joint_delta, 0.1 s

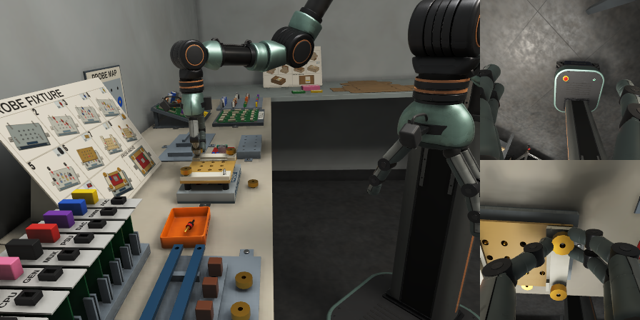R joints 23 16 72 16 -95 121, 534 -363 82, 0 0 -100, -59 -80 -1, 14, tips 0 -15 145, 12 17 146, -12 16 146. L joints 13 -9 93 -10 -106 89, 484 183 114, 0 0 -100, 0 -100 0, 126, tips 0 75 145, 12 -74 147, -12 -74 147. Torso joints 880. Base. Camera 941 364 348, -56 -75 -35, -79 61 -5

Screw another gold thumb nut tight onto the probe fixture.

R500501500498498785486t500514494i500489496m500491497 L499499502499500500500 B500500500
